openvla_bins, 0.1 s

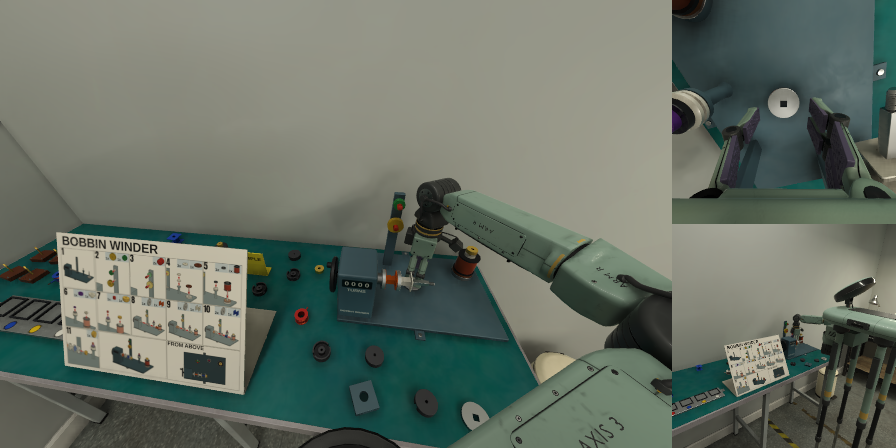R 226 136 639, 0 81 58, -42 53 -74, 62. Base. Camera 553, 0 -81 -58

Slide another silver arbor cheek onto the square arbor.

128 129 129 128 128 128 132 128 128 128
